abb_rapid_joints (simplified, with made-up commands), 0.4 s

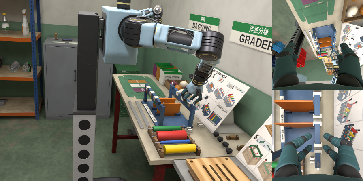R joints 90 26 -120 94 100 -38 59, 453 -12 131, 1 40 -92, 100 2 2, 29, tips 19 -23 131, 19 23 131, -19 23 131, -19 -23 131. L joints 139 101 -123 115 -67 104 11, 334 370 360, -8 -38 -92, 98 -21 0, 112, tips 19 66 131, 19 -66 131, -19 -66 131, -19 66 131. Torso joints 815. Base. Camera -126 -1148 620, 22 91 -35, 98 -20 10
T_ROB_R: MoveAbsJ [89.9,26.3,-120.4,94.4,99.8,-37.7,58.9], v10, fine, tool0;
T_ROB_R: g_MoveTo 29.3;
T_ROB_R: Set_thumb [18.7,-22.6,131.1];
T_ROB_R: Set_index [18.6,22.9,131.2];
T_ROB_R: Set_middle [-18.6,22.8,130.9];
T_ROB_R: Set_ring [-18.6,-23.2,131.0];
T_ROB_L: MoveAbsJ [139.0,100.8,-122.7,115.3,-67.1,104.2,11.4], v10, fine, tool0;
T_ROB_L: g_MoveTo 111.7;
T_ROB_L: Set_thumb [18.6,66.1,131.0];
T_ROB_L: Set_index [18.6,-66.1,131.0];
T_ROB_L: Set_middle [-18.6,-66.1,131.0];
T_ROB_L: Set_ring [-18.6,66.1,131.0];
Set_torso [814.9];
Set_base [0.0,0.0,0.0];

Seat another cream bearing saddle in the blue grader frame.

T_ROB_R: MoveAbsJ [93.6,32.4,-117.3,99.5,103.7,-42.2,56.9], v100, fine, tool0;
T_ROB_R: g_MoveTo 29.6;
T_ROB_R: Set_thumb [18.7,-22.6,130.9];
T_ROB_R: Set_index [18.6,23.3,131.4];
T_ROB_R: Set_middle [-18.6,22.7,131.0];
T_ROB_R: Set_ring [-18.6,-22.9,130.9];
T_ROB_L: MoveAbsJ [139.0,100.8,-122.7,115.4,-67.1,104.2,11.5], v10, fine, tool0;
Set_base [-0.2,0.0,0.0];
